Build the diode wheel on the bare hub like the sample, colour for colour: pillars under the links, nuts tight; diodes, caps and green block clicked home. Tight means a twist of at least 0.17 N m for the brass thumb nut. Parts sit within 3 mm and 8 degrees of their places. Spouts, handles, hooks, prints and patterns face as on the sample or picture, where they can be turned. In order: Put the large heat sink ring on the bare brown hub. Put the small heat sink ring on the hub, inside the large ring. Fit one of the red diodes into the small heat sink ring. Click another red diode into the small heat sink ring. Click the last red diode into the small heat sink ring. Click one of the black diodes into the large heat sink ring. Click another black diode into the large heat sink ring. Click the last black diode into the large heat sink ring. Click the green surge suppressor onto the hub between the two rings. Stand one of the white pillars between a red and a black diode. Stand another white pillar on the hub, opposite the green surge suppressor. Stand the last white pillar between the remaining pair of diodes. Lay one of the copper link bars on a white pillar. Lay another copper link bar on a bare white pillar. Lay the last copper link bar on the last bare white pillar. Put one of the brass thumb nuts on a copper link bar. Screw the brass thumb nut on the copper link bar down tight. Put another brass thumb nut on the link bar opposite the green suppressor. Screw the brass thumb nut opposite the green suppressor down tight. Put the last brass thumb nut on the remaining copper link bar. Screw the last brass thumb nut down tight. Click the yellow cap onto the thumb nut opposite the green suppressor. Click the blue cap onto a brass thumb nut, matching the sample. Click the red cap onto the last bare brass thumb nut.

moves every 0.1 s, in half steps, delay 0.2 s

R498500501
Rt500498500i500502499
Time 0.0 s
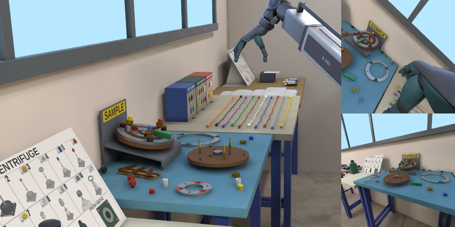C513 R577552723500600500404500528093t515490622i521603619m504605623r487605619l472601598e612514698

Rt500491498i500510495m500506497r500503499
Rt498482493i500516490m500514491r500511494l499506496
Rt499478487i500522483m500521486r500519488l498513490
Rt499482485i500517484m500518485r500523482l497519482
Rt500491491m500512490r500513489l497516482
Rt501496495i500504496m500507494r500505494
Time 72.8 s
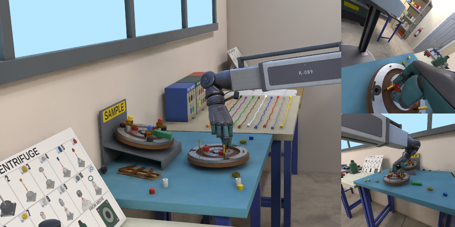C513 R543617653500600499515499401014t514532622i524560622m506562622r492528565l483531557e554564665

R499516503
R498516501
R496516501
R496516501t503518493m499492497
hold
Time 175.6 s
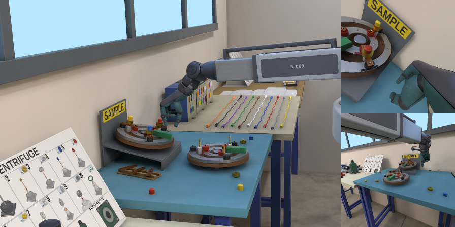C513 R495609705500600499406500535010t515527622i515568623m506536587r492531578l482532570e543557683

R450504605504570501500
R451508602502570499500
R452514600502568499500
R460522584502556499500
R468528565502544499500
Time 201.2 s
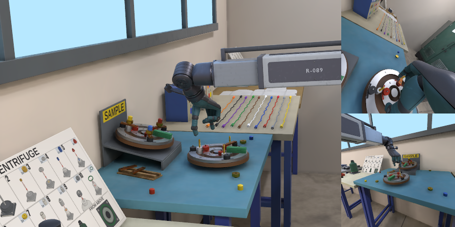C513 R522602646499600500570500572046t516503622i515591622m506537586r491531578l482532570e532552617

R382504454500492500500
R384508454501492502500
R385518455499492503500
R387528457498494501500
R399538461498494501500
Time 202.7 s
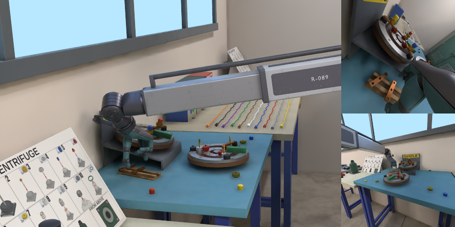C513 R468620623500600499561501579046t516503622i515591622m506537586r491531578l482532570e479567596

hold
hold
hold
hold
hold
R501500502
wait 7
R501506502
R501512502
R501518502502498499500
R501522502
R500520500
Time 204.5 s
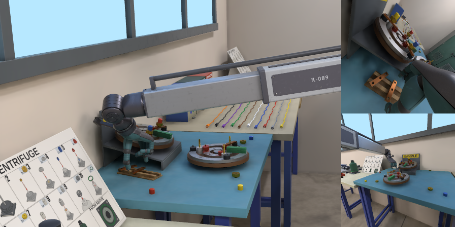C513 R468622623500600500561501580046t516503622i515591622m506537586r491531578l482532570e479568596

R500516500
R501512502
R501506502
R501502502
hold
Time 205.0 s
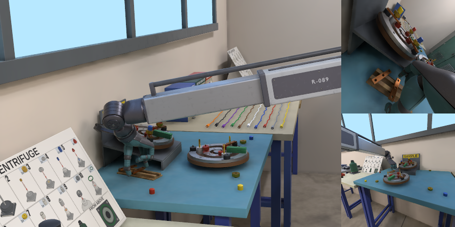C513 R468627623500600500560500580046t516503622i515591622m506537586r491531578l482532570e479573596

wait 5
Rt500503500i500486501
Rt500504500i500485501
hold
Ri500498500
Rt500504500i500495500
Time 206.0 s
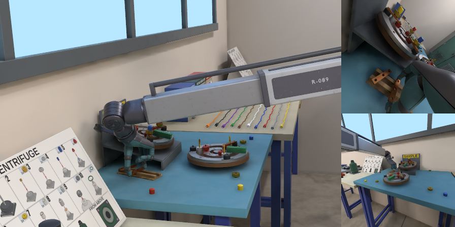C513 R468627623500600500560500580038t516505622i515581623m506537586r491531578l482532570e479573596

Rt500509500i501490500m500498496r500499496l501500497
Rt500512500i501486500l502499496
Ri501486499m500498496r500499496
R501498502t500512499i501484499m501498496r500499496l502499496
R500494500m501499496r500499496l501499496
R500486500m500499496r500499496l501499496
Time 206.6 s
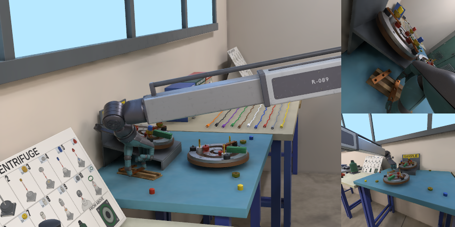C513 R468626623500600500560500580035t515507623i515579623m506534582r492530575l483531566e479573596

R503476501499498498500m500499496r500499496l501500496
R511466501499492498500m500499496r500499496
R525458498500482500500m500499496r500499496l500500498
R541458495500470500500m500499496r500499496l500500498
R556462497500458500500
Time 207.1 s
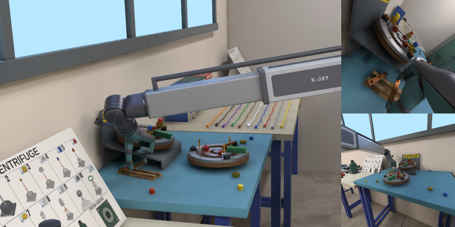C513 R470620623500600500556500583033t515508623i515579623m507532576r492529569l484530560e480569595

R565468500500448500500m500500497r500500497l500501499
R573472504500438500500
R575478509500434500500
R575484516500434500500m500501499r500501497
R571490523500432500500
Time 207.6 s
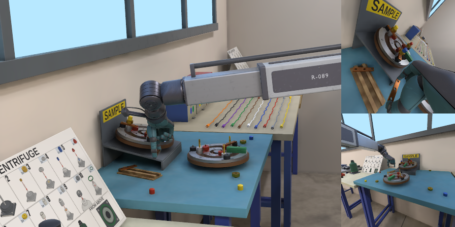C513 R484612622500600500518500598033t515508623i515579623m507532571r492528566l483531557e508560592

R567494531500432500500
R563494538500432500500
R558496544500432500500
R557498551498432501500
R553500559498432501500
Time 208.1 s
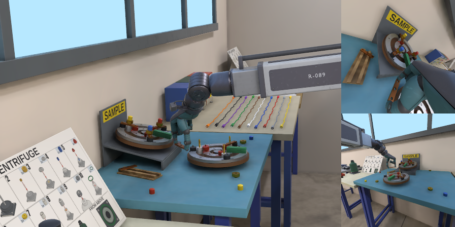C513 R505609630500600500449500586033t515508623i515579623m507533570r492529564l483531557e543557601

R545500561500438500500
R535500556503448501500
R526500546501458502500
R518500536500468500500
R512500525499476498500
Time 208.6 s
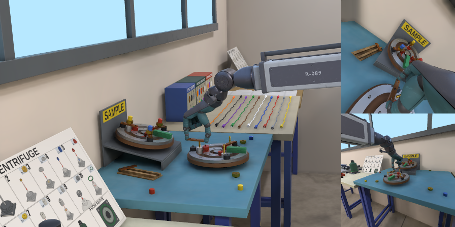C513 R516609644499600500413499549033t515508623i515579623m507533570r492529564l483531557e565556622

R507500517499484498500
R504500511500492500500
R502502508500496500500
hold
hold
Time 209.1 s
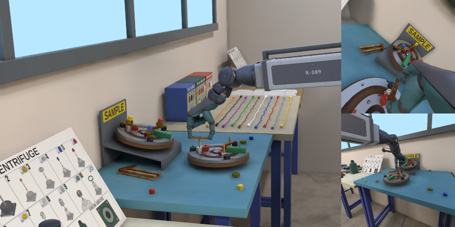C513 R520609651499600500405499530033t515508623i515579623m507533570r492529564l483531557e568556632

R498500501
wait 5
R498500501
hold
hold
R496504501499498503500
R493506504497498503500
R495508504497500503500
R498508501
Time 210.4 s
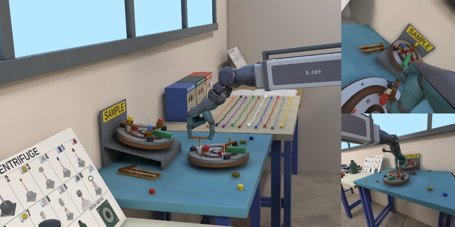C513 R520609651499600499404499529033t515508623i515579623m507533570r492529564l483531557e568557633

R500510500
R498512501
R498514501
R498516501
R498516501
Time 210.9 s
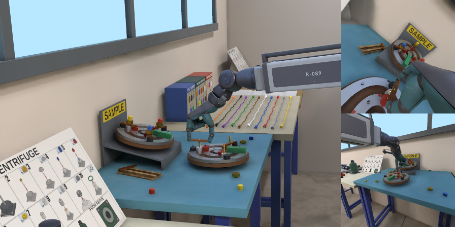C513 R519611651497600498404498529033t515508623i515579623m507533570r492529564l483531557e568559634

R498516501
R498514501
R498510501
R498510501
R498510501500500500500
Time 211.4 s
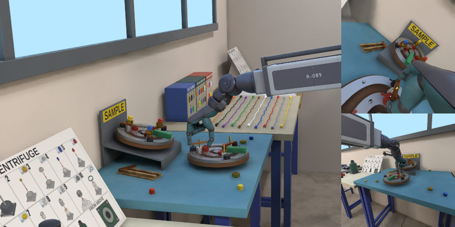C513 R519615651497600498404498529031t515509622i515578623m507533570r492529564l483531557e568562634

R499510503t501504499i501490499m500500501
Rm500500503r499501501l501500503
R498510501m500500504r499501502l501500504
Rt500503500i500488500m500500504r499500502l501500505
hold
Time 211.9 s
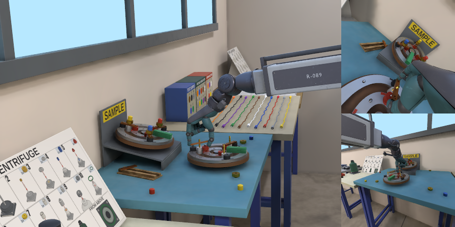C513 R519615651499600497404499529030t515511622i516579623m507533571r492529565l483531557e568562634

Rt501503500i501488499m500500502r500500501
hold
hold
R498506501
R498502501
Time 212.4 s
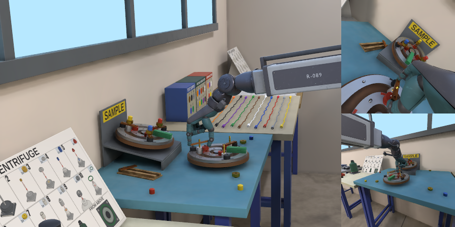C513 R519615651499600497404500529031t515510622i515579623m507533576r492529569l483531561e567562634

hold
hold
Ri500492500l500500501
Rt500501500i500497500
Rt500499500i501500500r501500500l501500500
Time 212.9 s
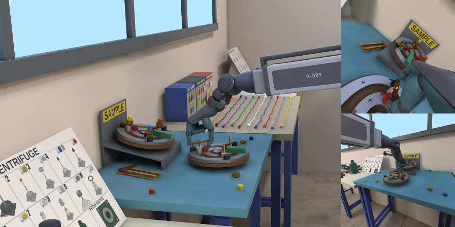C513 R519615651498600498404499529031t515510622i515578623m507533576r492529569l483531561e568562634

Ri501500500r500500501l501500500
Rt500498500i500501500r499500500
Rr499500500
Rt501496500i500502500
Rt501493500i500507500m500501503r500500502l500500502
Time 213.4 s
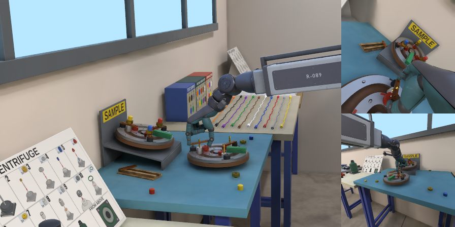C513 R519615651498600498404499529033t514509622i516580623m507533576r492529570l483531561e568562634

Rt501491499i500509499m500502507r500501503
Rm500502508r500500504l500500502
Rm499502507r500501503l500500502
Rt500502500r499501504l499502507
Rt500505501m500501502r499501504
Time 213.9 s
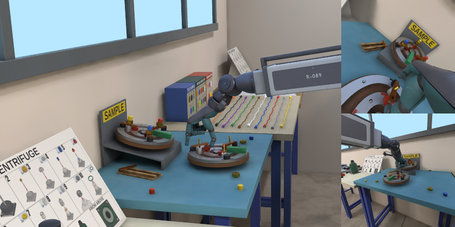C513 R519615651498600498404499529047t515499622i515589622m507534582r492530573l483530563e568562634

Rt500505501m500501501
Rt500504500l500501502
Rt500504500
Rl500500501
Rt500503500
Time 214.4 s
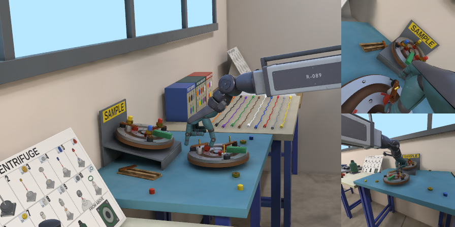C513 R519615651498600498404498529045t515503622i515590622m506536586r491531578l482532569e568562634

Rt500503500
Rt500503500
Rt500503500
hold
Rt501503500
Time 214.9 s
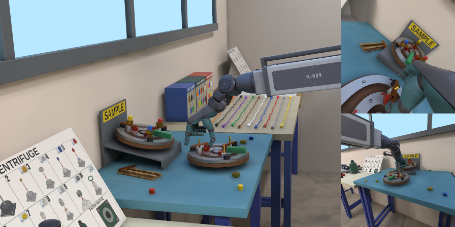C513 R519615651498600498404498529044t515504622i515590622m506536586r491531579l482532570e568562634

hold
Rt501503500
Rt501501500i500502499
Rt501496501i500505499
Rt501491500i500508498
Rt501490500i500507498
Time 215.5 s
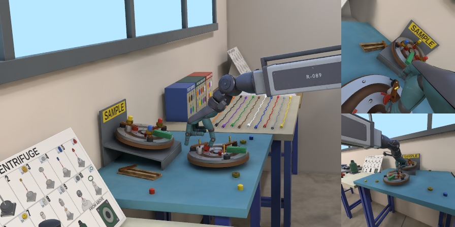C513 R519615651498600498404498529044t515505622i515590622m506536586r491531579l482532570e568562634

Rt500494500
hold
hold
Rt500501500
hold
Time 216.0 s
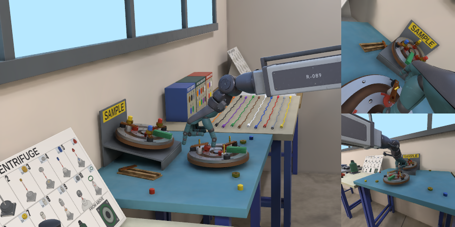C513 R519615651498600498404498529057t515495622i515599620m506536586r491531579l482532570e568562634

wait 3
R500494500t500502500i500501500
R500486500500502500500t500506500i500498501
R498480501502510499500t500509500i500495502
R498478501504520499500t500511500i500492502
R499480498507532496500t500511500i500490502
R499482498510542492500t500509500i500490502
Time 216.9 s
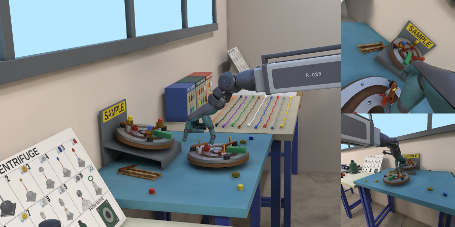C513 R519612651498600499406498534049t515502622i515596621m506536586r491531579l482532570e568560633

R497486499511554490500t500507500i500489501
R496490499511564490500t500505500i500489501
R496492499513568487500t500504500i500489500
R496494499512570484500t500504500i500490500
R494496502509568482500t499505500i499493500
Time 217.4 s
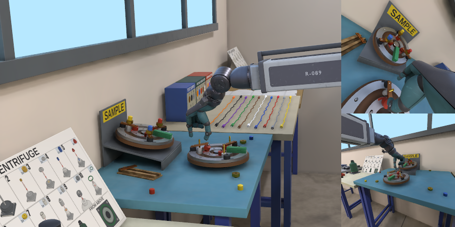C513 R520608651507600507433500574028t515515622i516579623m506536586r491531579l482532570e562556620

R494498502506568481500t500507500i500494500
R497500503505570482500t500507500i500495500
R497502503502568480500t500504500
R497504503498558482500t500504500
R497506503498548486500t500503499i500497500
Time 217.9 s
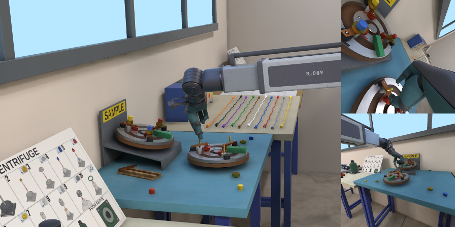C513 R520607651526597502491500600014t515523623i515568623m506536586r491531579l482532570e539556614

R499508503498538488500t501508498i501492499m500499498r501500497l501500499
R499510503497526490500t500502500i500501500m500500501r500500499l500500501
R499510503496516495500m500500501
R501510502499510496500
R500508500499506498500
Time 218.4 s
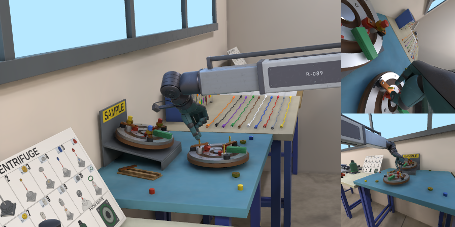C513 R519608651534593490528500596006t516529622i516564623m506536586r491531578l482532570e522558620

R498506501
hold
hold
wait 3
R502504499502500508500
R504508501506500517500
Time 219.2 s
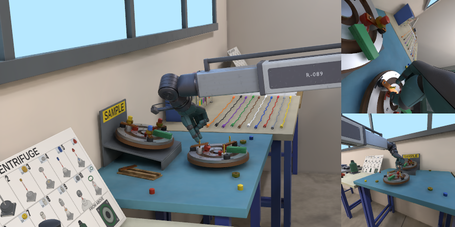C513 R519610650535593488531500595009t515528622i515567623m506536587r491531578l481532570e520560621

R504510501508500525500
R504510499509500529500
R504512499507500523500
R504512501506500517500
R503512501
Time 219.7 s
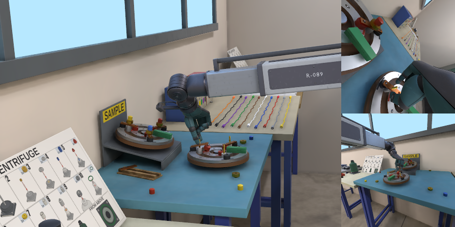C513 R520612650519598493531501595009t515528622i515567623m506536587r491531578l481532570e529560618

R501510502
R499508503
hold
R498502501
hold
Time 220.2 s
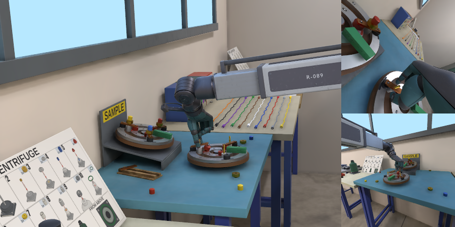C513 R520615650511599496531501595009t515528622i515567623m506536587r491531578l481532570e533562617

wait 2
Rt499505500i500496500
Rt499506500i500494499
Rt500506499
Rt500505500
Rt500504500i500501500
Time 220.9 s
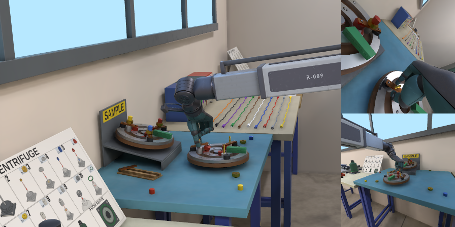C513 R520615650511599496531501595002t515532622i516563622m506536587r491531578l481532570e533562617

Rt500504500
Rt500505500
Rt500500499i500501501
Rt500499499
hold
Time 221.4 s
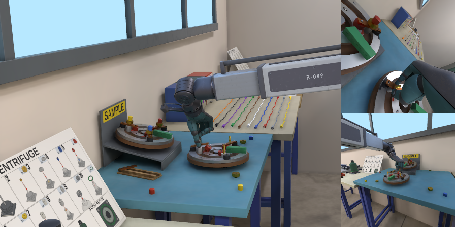C513 R520615650511599496531501595000t515537623i516563622m506536587r491531578l481532570e533562617

Ri500497500
Rt500499500i500495499
hold
Ri500501500
Rt501506498i500497499m500500499r500500499l501500500
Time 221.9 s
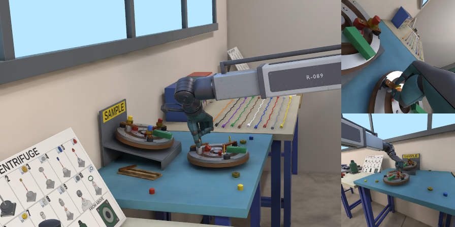C513 R520615650511599496531501595000t515535622i516561622m506536587r491531578l481532570e533562617

Rt501510497i501492498m500499496r501499496l501500497
Rt502512496i502488497m500498496l502499496
Rm500498496r500499496
R501500502501500504500m501498496r500499496l502500496
R503498501503500510500t501510496m501498496r500499496l502500496
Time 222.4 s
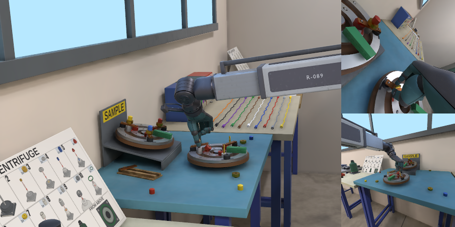C513 R520615650511599496531501595000t515537621i516560622m506535583r492530575l483531567e533562617

R503494501503500516500m500499496r500499496l501500496
R504492501505500522500m500499496r500499496l500499496
R504494501505500523500m500499496r500499496l500499496
R504494501505500523500m500499496r500499496
R503490501504500518500m500499496r500499496l501501498
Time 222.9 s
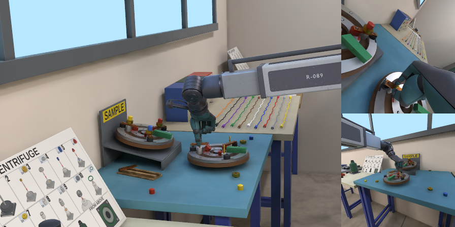C513 R520614650500600498531502595000t515537621i516560622m507533578r492529570l483531561e539561616

R501486502
R499484503m500500497r500500497l500501499
R499484503
R498484501t502510497i501493498m500501498
R500488500t501505500i500498500r500501498
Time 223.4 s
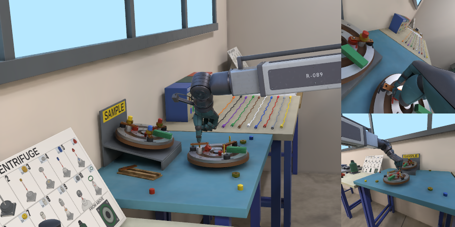C513 R521611651488599501531503595000t515540620i517555621m507532572r492528566l483531557e545559614

R501494502t500504500i500497499m500501501r500501499l501500502
R499498503t500495502i500501500m499504516r499503513l499501514
Rt500498502i500498500
Rt500501501
Ri500499500
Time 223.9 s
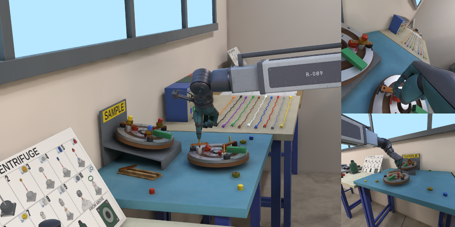C513 R521608651488599501531503595000t515541621i517554620m506534579r492530573l483531564e545556614

R499500503500498500500t499497500i499505501
R499500503500492500500t500493500i499508502
R498500501499484498500t500490500i499510502
R498500501499476496500t500489500i499511502
R499500503499470496500t500489500i499511501
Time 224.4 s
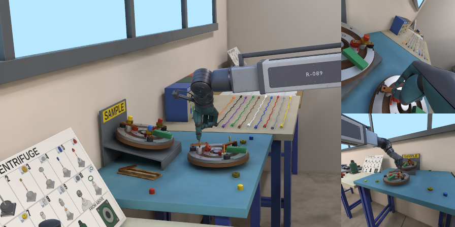C513 R520608651488599500527503596000t515536622i516559622m506536586r491531578l482532570e546556614

R499502503499462496500t500489499i499511500
R499502503499458496500t500489500i500511500
R499500503499456496500t500489500i500511500
R499500503499456496500t500489500i500511499
R498500501499456496500t500489500i500511499
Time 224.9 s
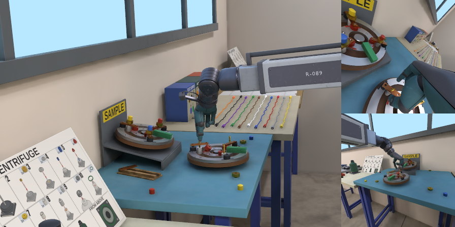C513 R520608651493600496493503600023t515519622i515577623m506536587r491531578l482532570e552556616

R498500501499456496500t500490500i500509499
R497500503499456496500i500506499
R497500503499458496500
R498500501499458496500
R498502501499456496500
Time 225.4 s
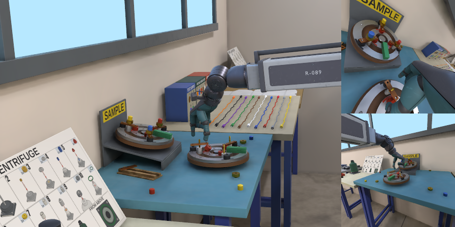C513 R520608651499600493453505588044t515504622i515591622m506536587r491531578l482532570e559555620

R499502503499456496500
R498500501499456496500
R498500501499456496500
R496502501499456496500
R497502503498456494500
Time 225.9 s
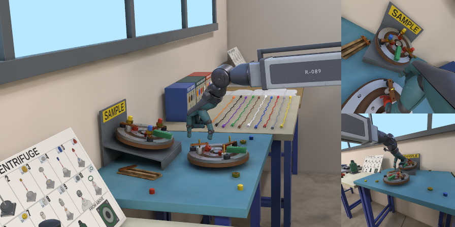C513 R520608651505600494424508565045t515504622i515591622m506536587r491531578l482532570e563554627

R498500501498456494500
R498500501499456496500
R498500501499458496500
R498500501499466496500
R499500503499476496500
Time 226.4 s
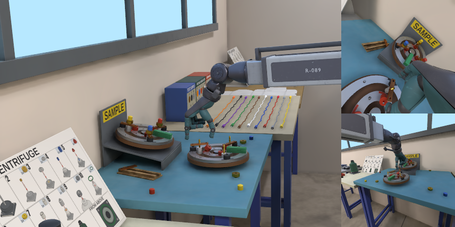C513 R520608651512599497404512524045t515504622i515591622m506536587r491531578l482532570e562554635

R498500501499484498500
R498500501500490500500
hold
hold
hold
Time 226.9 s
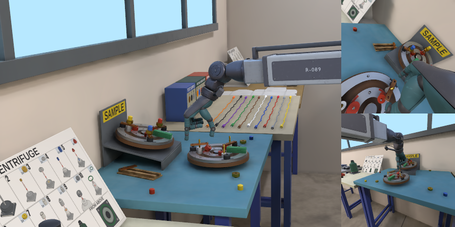C513 R520608651514599499401514507045t515504622i515591622m506536587r491531578l482532570e561553639

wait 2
R500506500501498504500
R500514500501496508500
R500518500499496509500
R500522500499496509500
R500520500500498506500
R500516500
